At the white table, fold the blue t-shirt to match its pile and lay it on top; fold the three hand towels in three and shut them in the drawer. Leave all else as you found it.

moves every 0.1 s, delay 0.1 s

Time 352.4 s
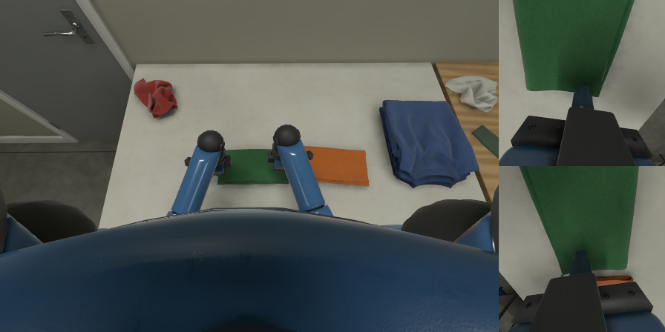C569 R531699329500600495497505600000e556647256 L475699323500600495502495400000e449647250 E500569

L497499490
L498498490
L499497491
L500496492
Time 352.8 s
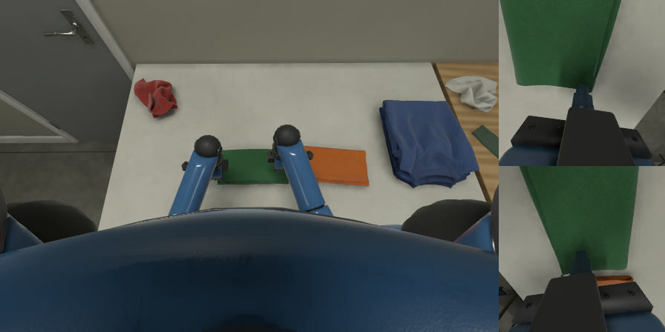C569 R531699329500600495497505600000e556647256 L474699319500600495502495400000e448647246 E500569

L500494494
L500493496
L500494497
L500496498
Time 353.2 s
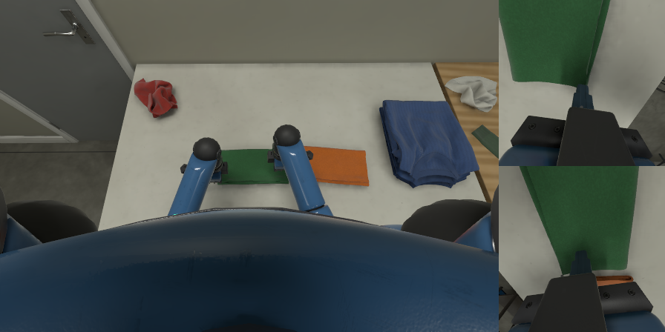C569 R531699329500600495497505600000e556647256 L474696317500600495502495400000e447647245 E500569

L500498499
hold
hold
R500494500502500500514 L497494503502497500514
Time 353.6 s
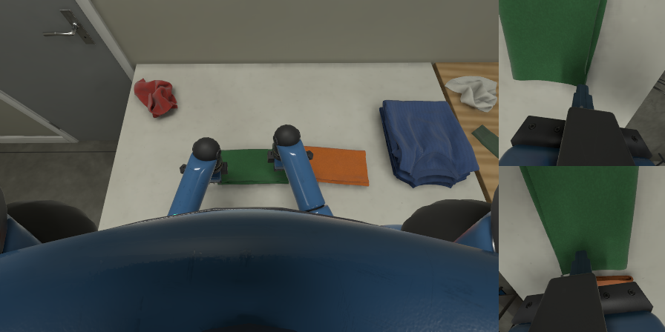C569 R531699329500600495497505600000e556647256 L474695316500600495502495400000e447647245 E500569

R500488500505501500509 L494487506505493500509
R500483501507502500500 L490482509506489500500
R500479502509502500503 L486479513506486501510
R499480502510502502500 L481481515504484501500
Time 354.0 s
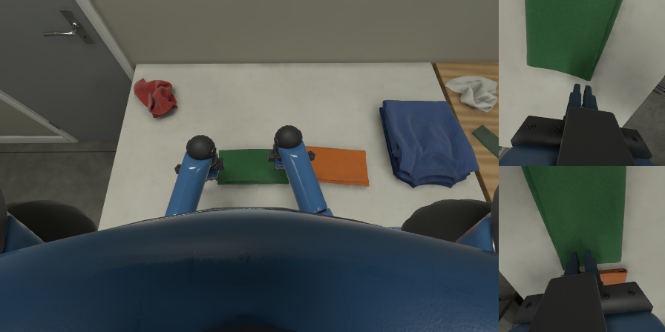C569 R531692330500600506500494600014e558647252 L470688321500600503518503402008e447647244 E500569

R498484503509503504500 L476485516502483500505
R497485505508504506505 L471487518501483499500
R496486505509505506505 L467488519500482500503
R495487506510506506500 L464490520499482500500
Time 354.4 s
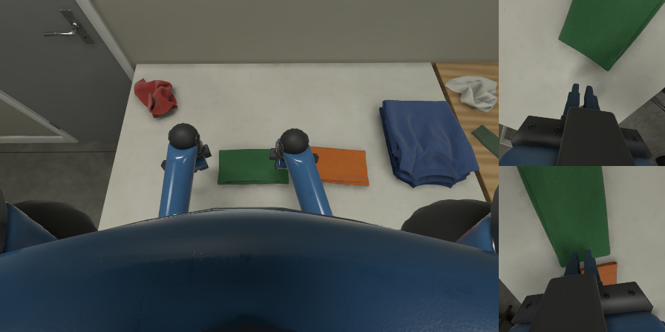C569 R530685331493598520507481598016e560647247 L457682328500600505543505410016e450647249 E500569

R494488506509506507503 L461491520499482499503
R494488507509506508500 L459491521500482500500
R494489508510506508503 L459492521500482500500
R494490508509506508500 L461493522499482500500
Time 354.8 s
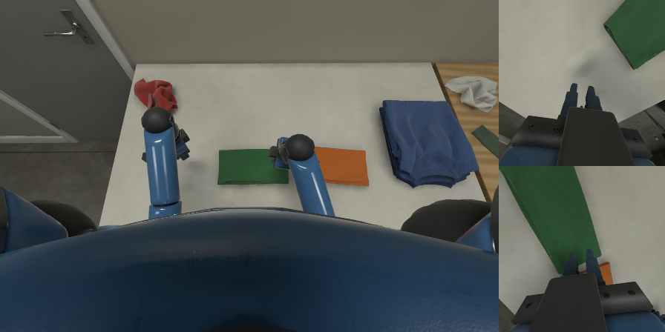C569 R527680335485593535519468593022e562646241 L440678337500600504567503425019e449647260 E500569

R494490508508506508503 L462495521499483500505
R495490508508506508500 L465497521500483500500
R495491507508505507500 L468498521500484500500
R495491507508504507500 L471498520500484501500
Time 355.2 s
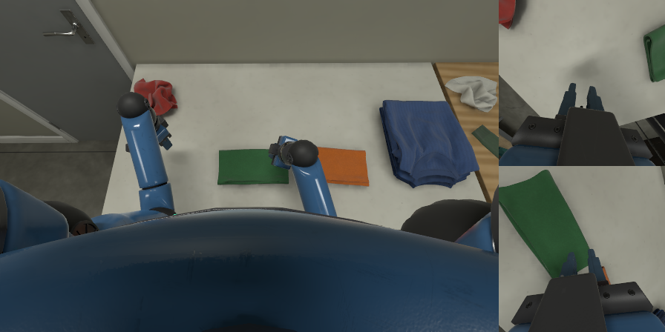C569 R525675338478585547531460587025e563646237 L424677347500600503583502445024e444645272 E500569

R495491507507504508504 L473499519500484502503
R495491507505504509500 L474500518500484502500
R494491508505503510500 L474499518499484503500
R494492508504503511500 L474499519499484504500
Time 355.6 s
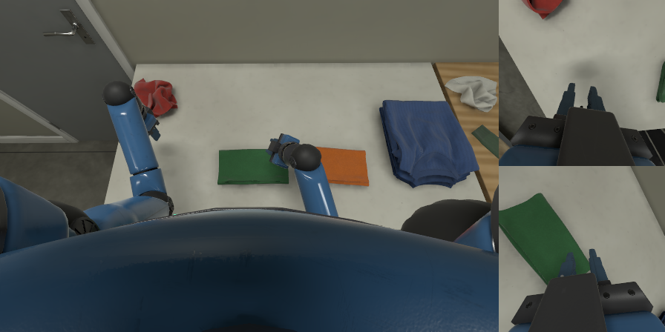C569 R522672341470577556541458581029e563645235 L412677355496600501594504467027e440641282 E500569

R494493507503503511505 L475500519499484505503
R494493507503502512500 L476500518498484506500
R494492508502502513500 L477499517498483506500
R494492508501502513500 L478500517498483507500
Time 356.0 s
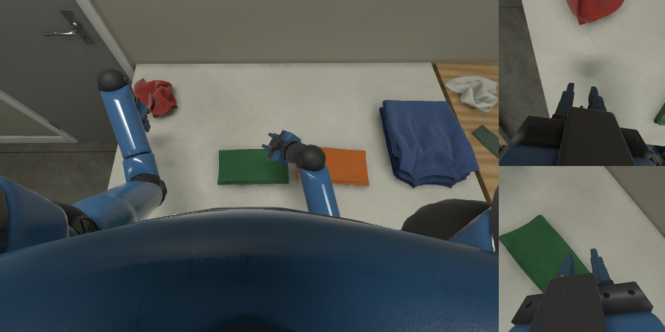C569 R520668345459569560551463577034e562645234 L401677363489599497599511492030e435637292 E500569

R493493508501501514504 L478500517498484508500
R493494509500501514500 L480500517498484508500
R494494509500501514500 L481500516497484507504
R494495508500501513500 L484500515497485507500
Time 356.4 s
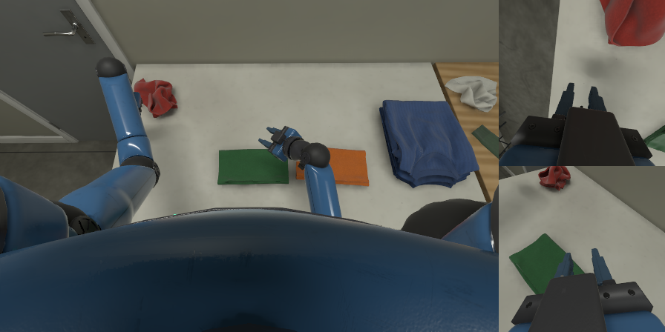C569 R517666348446558561560475576038e561645235 L392677370479597488596522516030e431629303 E500569

R495495506499501512500 L487500512498487507500
R496496505499500509500 L491500509499491505500
R498498503500500506503 L494499506499494503500
R499499501500500503500 L497499503500497502500
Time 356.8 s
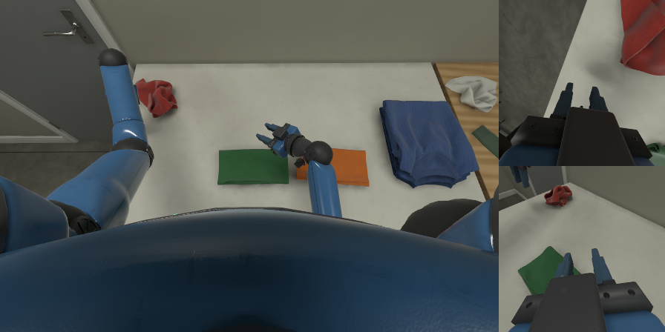C569 R515664351439551561563484576038e560646236 L388677374474595482591530529034e429623310 E500569

R500499500500500501500 L499500500500499501500
hold
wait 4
R500500499
R499500499
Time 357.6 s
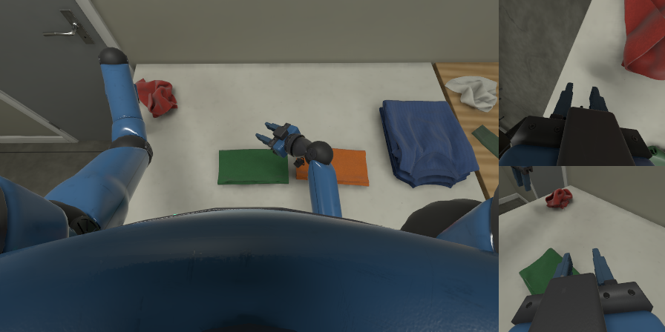C569 R515664351439550561563485576041e560646236 L387677375474595481590531530034e429623310 E500569

R499500499
hold
hold
hold
B499503497
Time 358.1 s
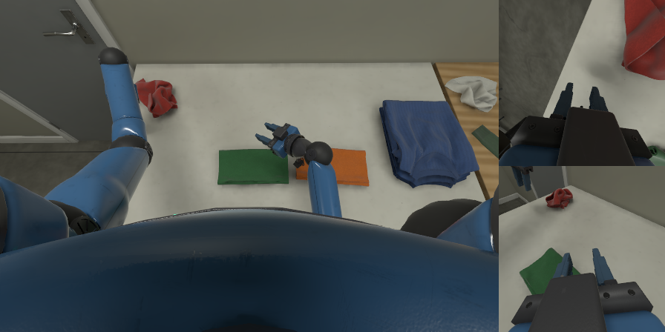C569 R515664351439550561563485576041e560646236 L387677375474595481590531530034e429623310 E500569

B498509490
B498513485
B499511487
hold
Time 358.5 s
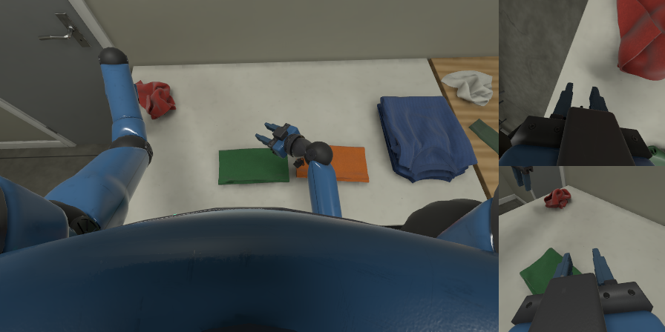C569 R515664351439550561563485576041e560646237 L388677375474595482590531530034e430623310 E500569

hold
B500501498
B499503496
B499504495
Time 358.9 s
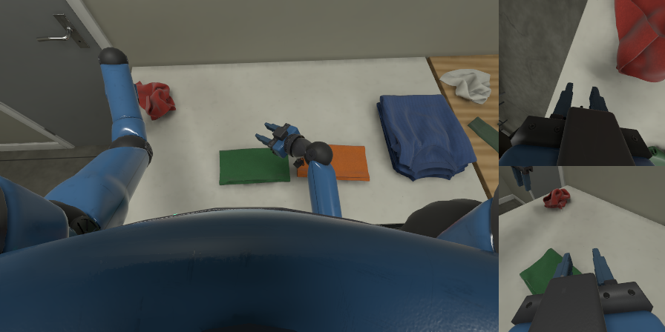C569 R514664351438550561563485576041e558646236 L387677374473595481590531530034e428623310 E500569

B499505494
B499506493
B499507492
B499507491
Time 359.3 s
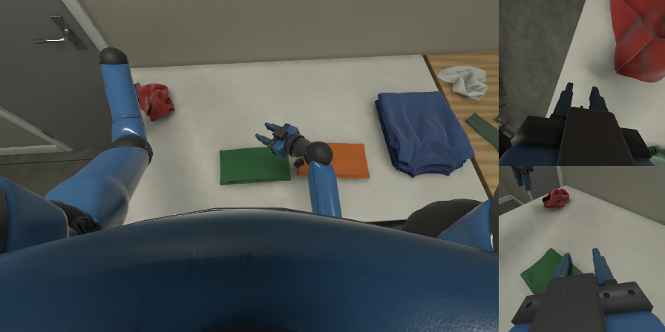C569 R515664351439550561563485576041e560646236 L388678375474595482590531530034e430623310 E500569

B499508490
B498509490
B498509489
B498509488
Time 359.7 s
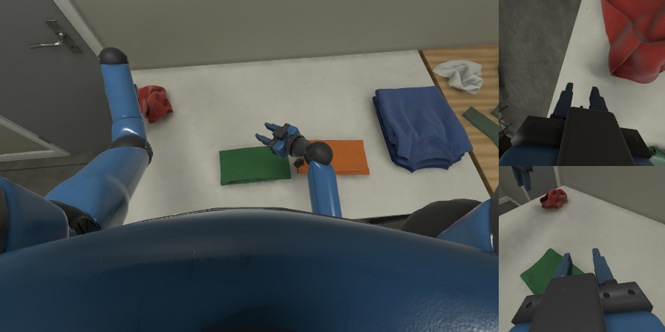C569 R515664351439550561563485576041e559646236 L387677375474595481590531530034e429623310 E500569

B499510488
B499511488
B499511487
B498510487
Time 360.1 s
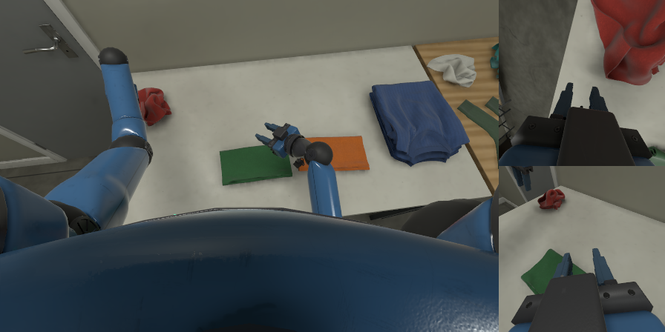C569 R515664351439550561563485576041e559646236 L387677374474595481590531530034e429623310 E500569

B498510488
B498510488
B498510488
B498510488
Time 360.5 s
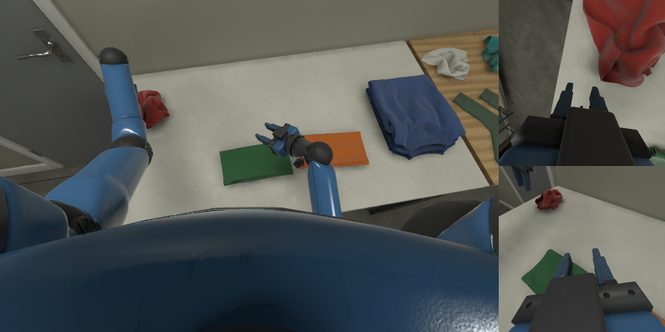C569 R515664351439550561563485576041e560646237 L387677375474595482590531530034e430623310 E500569

B499509489
B499508489
B499508490
B499508491
